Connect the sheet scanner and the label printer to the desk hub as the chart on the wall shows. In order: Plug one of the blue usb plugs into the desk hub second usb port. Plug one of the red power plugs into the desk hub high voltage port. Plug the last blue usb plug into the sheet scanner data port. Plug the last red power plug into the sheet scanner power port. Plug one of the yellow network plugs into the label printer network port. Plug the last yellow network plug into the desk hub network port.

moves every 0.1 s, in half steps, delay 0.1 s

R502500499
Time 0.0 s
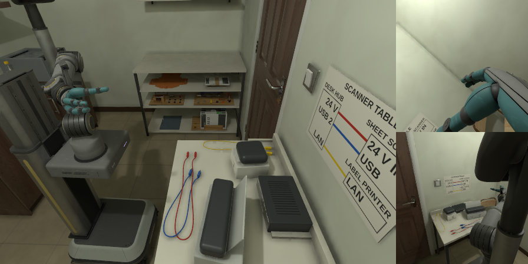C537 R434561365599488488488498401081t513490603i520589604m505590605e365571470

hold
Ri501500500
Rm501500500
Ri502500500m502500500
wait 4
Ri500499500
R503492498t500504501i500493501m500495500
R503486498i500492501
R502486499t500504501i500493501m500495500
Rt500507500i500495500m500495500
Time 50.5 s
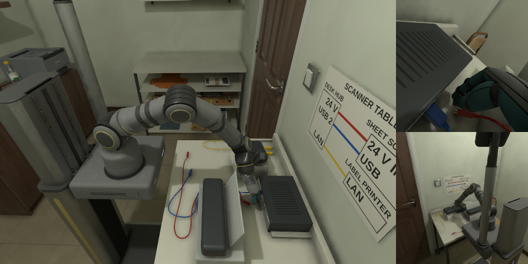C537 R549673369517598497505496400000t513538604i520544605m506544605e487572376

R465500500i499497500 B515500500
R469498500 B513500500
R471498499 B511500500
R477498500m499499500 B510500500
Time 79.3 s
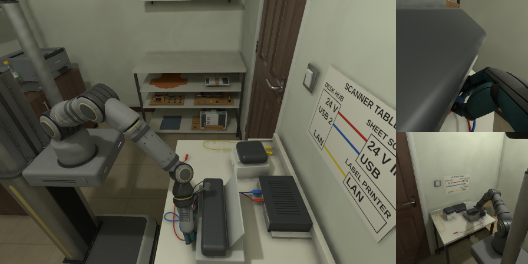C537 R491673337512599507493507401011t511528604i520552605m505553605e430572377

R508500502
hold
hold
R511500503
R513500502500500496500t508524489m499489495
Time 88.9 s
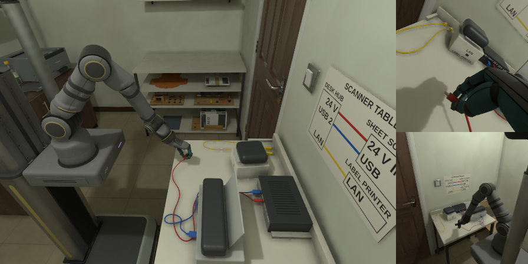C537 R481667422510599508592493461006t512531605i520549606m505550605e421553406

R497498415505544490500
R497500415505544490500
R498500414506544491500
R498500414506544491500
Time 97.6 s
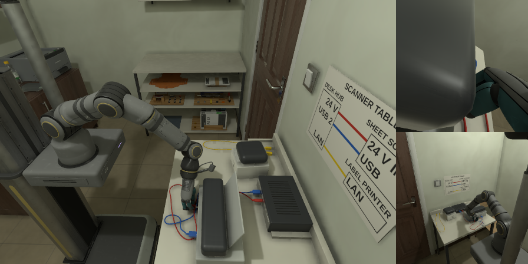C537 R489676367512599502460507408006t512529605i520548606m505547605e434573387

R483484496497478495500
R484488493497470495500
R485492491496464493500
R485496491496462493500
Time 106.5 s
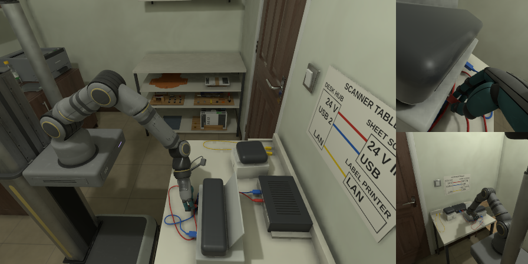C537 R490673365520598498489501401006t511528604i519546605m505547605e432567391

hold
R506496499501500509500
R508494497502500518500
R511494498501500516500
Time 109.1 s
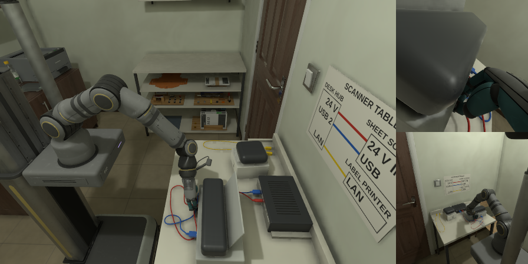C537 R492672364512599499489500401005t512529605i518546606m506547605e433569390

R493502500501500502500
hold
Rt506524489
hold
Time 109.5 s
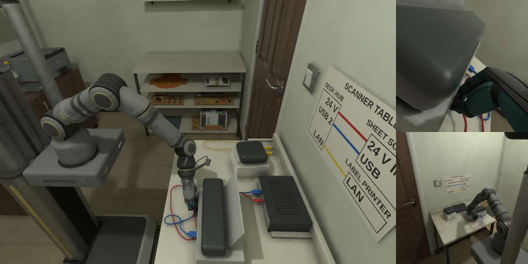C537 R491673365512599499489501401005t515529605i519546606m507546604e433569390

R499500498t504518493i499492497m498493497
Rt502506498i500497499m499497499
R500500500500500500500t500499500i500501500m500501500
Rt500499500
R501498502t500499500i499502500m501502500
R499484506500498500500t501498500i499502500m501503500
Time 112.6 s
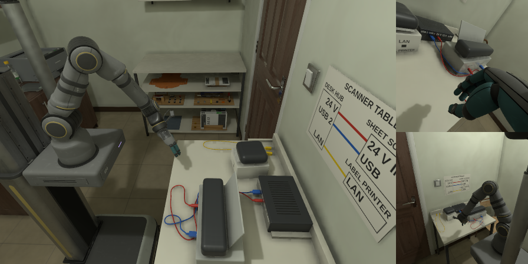C537 R473654418526596505539494408016t513525605i520553606m505553605e414547410

B498511487
B496517480
B495523472
B494529465
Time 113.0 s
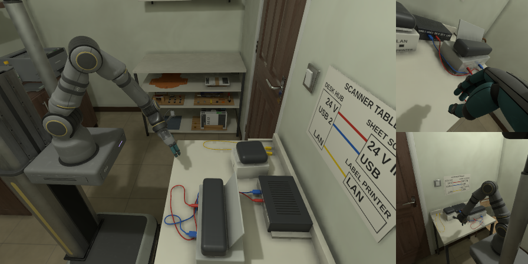C537 R472654419526596504535494407016t513525605i520553606m505553605e413547413

B494535458
B493540451
B492546445
B491551439
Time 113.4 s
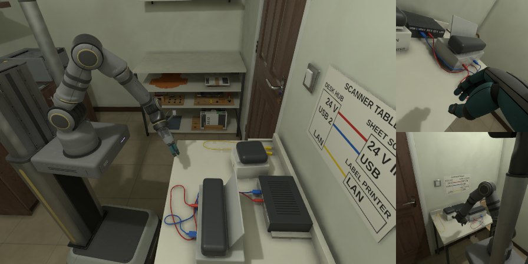C537 R472654420526596500524494403016t513525605i520553606m505553605e412547422

B491555434
B491559429
B490563425
B490566420
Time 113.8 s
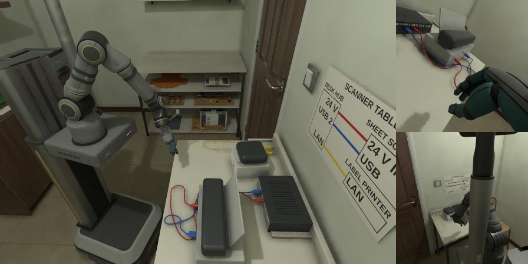C537 R471654422526596495505494400016t513525605i520553606m505553605e413547436

B489569417
B489571414
B489574412
B490575410
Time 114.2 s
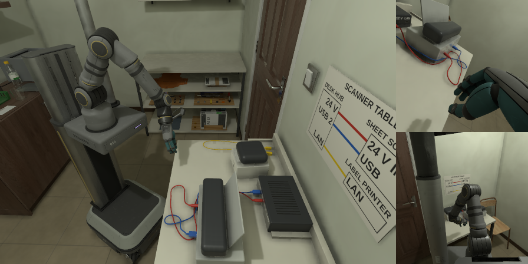C537 R470654424524596489482494402016t513525605i520553606m505553605e417547452

B490576409
B489576408
B489576408
R500500498 B489576409
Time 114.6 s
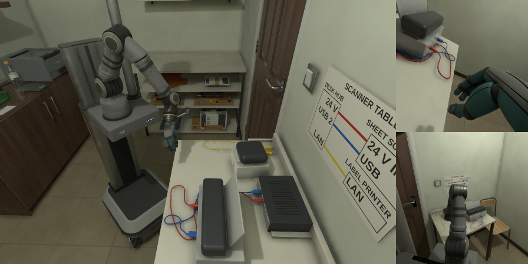C537 R470654427521596484458494410016t513525605i520553606m505553605e426547467

B490575411
B490573413
B490571415
B490568418
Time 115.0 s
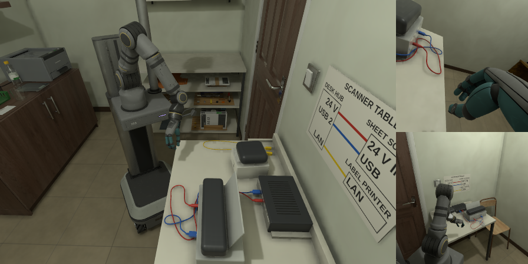C537 R472654430516596479437494423016t513525605i520553606m505553605e438548479

B490565422
B490561426
B490557430
B491553436
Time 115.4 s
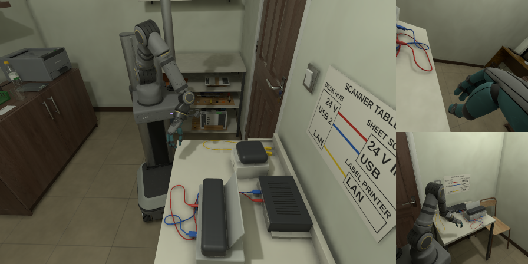C537 R473654432511596476421494438016t513525605i520553606m505553605e451548487

B492549442
B493544448
B493538453
B494532460
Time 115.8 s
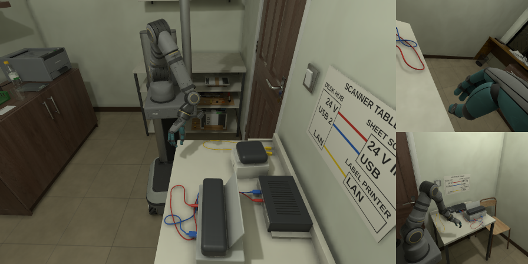C537 R474654433507596475413494452016t513525605i520553606m505553605e461547491

B495527467
B496521475
B497515482
B498508490
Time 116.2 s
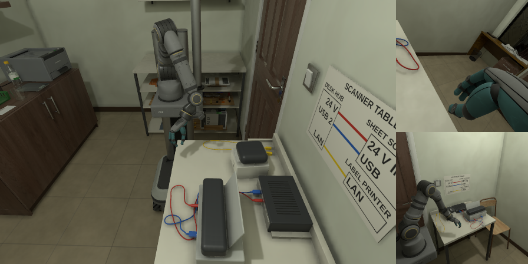C537 R475654433505596474409494460016t513525605i520553606m505553605e466547493

hold
hold
hold
hold
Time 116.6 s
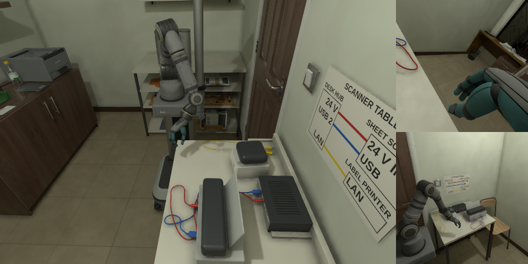C537 R474654434505596474408494461016t513525605i520553606m505553605e466548493

E501500
E514501
E541503
E576505
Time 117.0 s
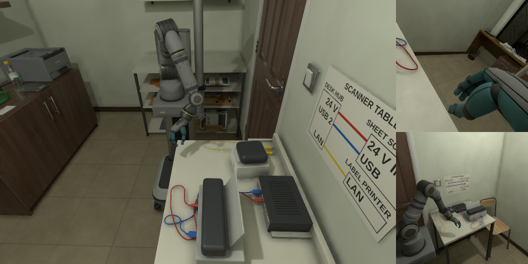C537 R475654434505596474408494461016t513525605i520553606m505553605e466548493

E607507
E624508
E622508
E600506
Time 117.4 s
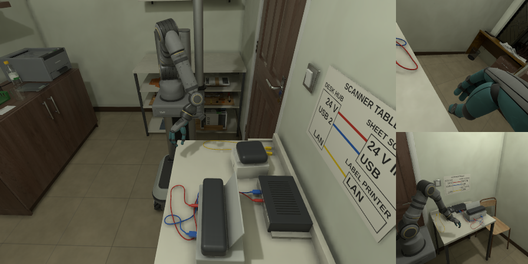C537 R475654434505596474408494461016t513525605i520553606m505553605e466548493

E564504
hold
hold
hold
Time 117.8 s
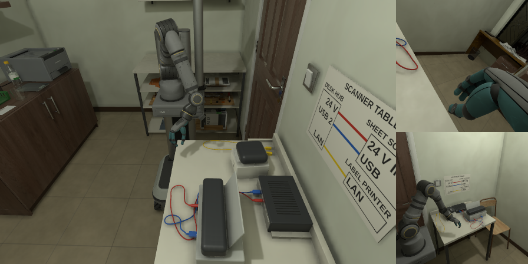C537 R475654434505596474408494461016t513525605i520553606m505553605e466548493

hold
hold
hold
R519498505500494500500
R542498513498488502500
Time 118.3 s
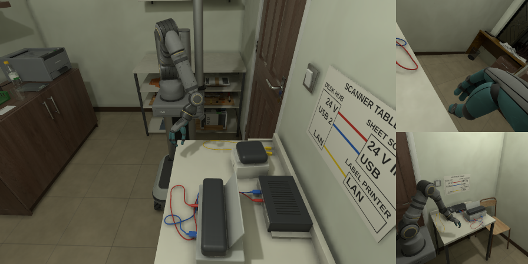C537 R475654434505596474409494460016t513525605i520554606m505553605e466548493

R571498522498482502500
R591498528495478503500
R608496531495474503500
R620496535493470505500
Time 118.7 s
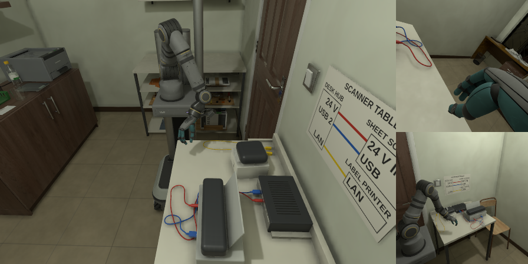C537 R490654438506596472414491449016t513525605i520554606m505553605e471548493

R626496536493468505500
R626496536493468505500
R626498536495468505500
R626498536493468505500
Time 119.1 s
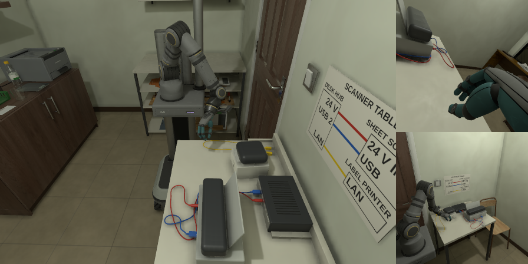C537 R512653444508595470426486434016t513525605i520554606m505553605e480552492

R626498534493468507500
R627500530493468507500
R627502528493466507500
R628504524493466507500
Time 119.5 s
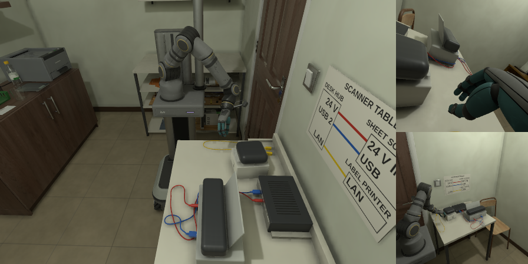C537 R535653450510594468441479422016t513525605i520554606m505553605e491558491

R628506520490464509500
R630510512490464510500
R628516501490462510500
R626524489492462511500
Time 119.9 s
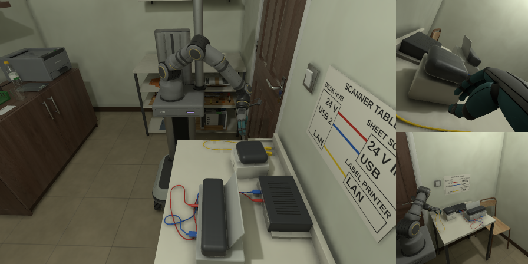C537 R558655452511593465461472413016t513525605i520554606m505553605e502568492

R616532475492460511500
R608540464492462511500
R586546460492466511500
R565548462495474507500
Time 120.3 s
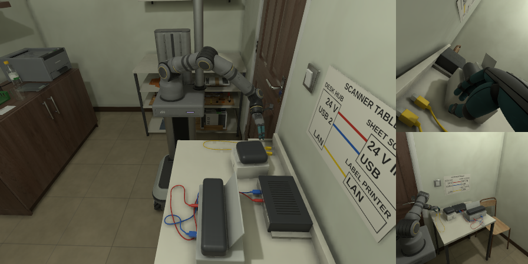C537 R578662447511592464483466408016t513525605i520554606m505553605e511582493

R541544473497482504500
R521536481498488502500
R508522489
R501510494
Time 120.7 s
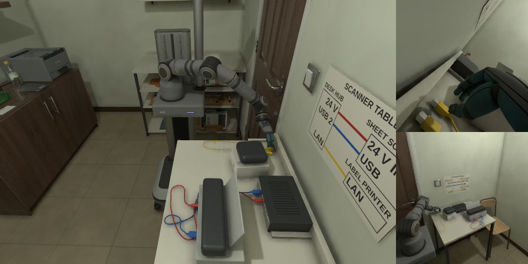C537 R584669444512592463492464407016t513525605i520554606m505553605e514590494

hold
hold
R498518498
R498536498
R498542498
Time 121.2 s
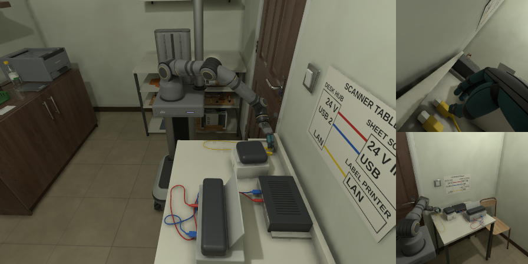C537 R584671443512592463492464407016t513525605i520554606m505553605e514592494

R500534500500500498500
R500522500
R498514500
R497508495
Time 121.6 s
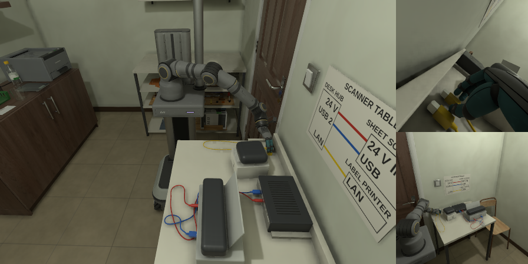C537 R584676443513592463492464407016t513525605i520554606m505553605e515596494

R498508489502500500500t500501499
R496508485
R496508485504500501500
R496508487516500499500
